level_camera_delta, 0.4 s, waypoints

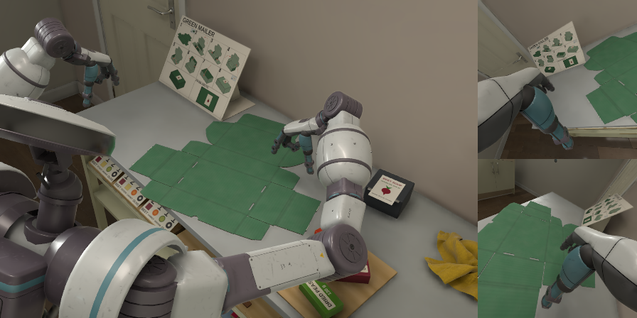R 188 943 1159, -10 99 -11, -74 0 67, 85, tips 22 -14 152, 22 129 153, 8 54 93. L -418 786 1293, 0 100 0, -45 0 -89, 85, tips 21 14 152, 21 -129 153, 8 -55 99. Base. Camera 1059, 1 63 77, 100 -2 0

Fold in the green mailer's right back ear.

R502514505499497500489t500506501i500487502m500500500 L515507494500507500496t500497501i500502501m501501495 B500500500
